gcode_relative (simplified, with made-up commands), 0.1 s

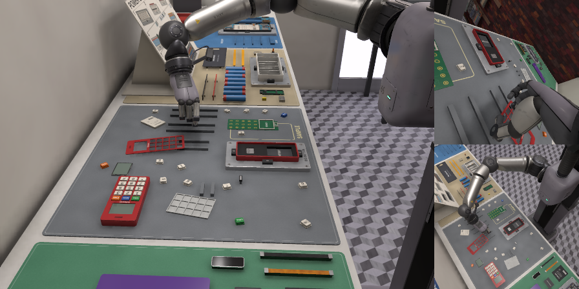R 526 -80 42, -1 -4 -100, -31 95 -4, 24, tips 14 14 91, 13 64 92, 5 37 62, -8 34 55. Base. Camera 417 764 473, 5 -86 -50, -100 -6 -1

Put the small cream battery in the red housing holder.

G91 G1 X14.7 Y-10.0 Z-0.7 A0.7 B-0.4 C-8.7 S24.4
